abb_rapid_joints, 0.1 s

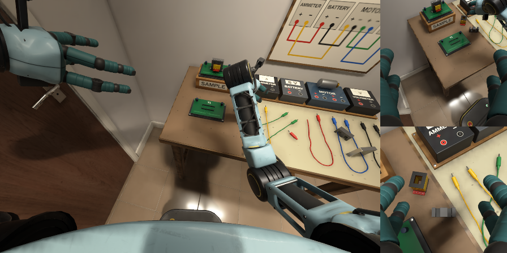R joints 31 -3 -18 96 -34 -100 138, 595 -228 144, 52 -50 -69, -69 -72 0, 92, tips 19 -54 131, 19 54 131, -19 54 131, -19 -54 131. L joints 38 64 9 143 -87 86 -70, 389 182 381, 64 -52 -57, -66 -75 -4, 112, tips 19 66 131, 19 -66 131, -19 -66 131, -19 66 131. Torso joints 708. Base. Camera 124 4 556, 56 2 -83, 3 -100 0
T_ROB_R: MoveAbsJ [31.1,-3.3,-17.6,96.4,-33.9,-99.7,137.6], vmax, fine, tool0;
T_ROB_R: g_MoveTo 91.6;
T_ROB_R: Set_thumb [18.6,-53.6,131.4];
T_ROB_R: Set_index [18.6,54.2,131.5];
T_ROB_R: Set_middle [-18.6,54.3,131.4];
T_ROB_R: Set_ring [-18.6,-54.2,131.5];
T_ROB_L: MoveAbsJ [38.1,63.6,8.8,143.1,-86.8,85.7,-69.6], vmax, fine, tool0;
T_ROB_L: g_MoveTo 111.7;
T_ROB_L: Set_thumb [18.6,66.1,131.0];
T_ROB_L: Set_index [18.6,-66.1,131.0];
T_ROB_L: Set_middle [-18.6,-66.1,131.0];
T_ROB_L: Set_ring [-18.6,66.2,131.0];
Set_torso [708.1];
Set_base [0.0,0.0,0.0];

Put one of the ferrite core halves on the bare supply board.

T_ROB_R: MoveAbsJ [25.7,-2.2,-18.4,92.8,-33.9,-92.5,143.0], vmax, fine, tool0;
T_ROB_R: g_MoveTo 74.1;
T_ROB_R: Set_thumb [18.6,-45.7,131.0];
T_ROB_R: Set_index [18.6,46.1,131.1];
T_ROB_R: Set_middle [-18.6,46.2,131.1];
T_ROB_R: Set_ring [-18.6,-46.1,131.1];
T_ROB_L: MoveAbsJ [38.0,63.6,8.8,143.1,-86.8,85.7,-69.6], vmax, fine, tool0;
Set_base [0.0,-0.1,0.0];
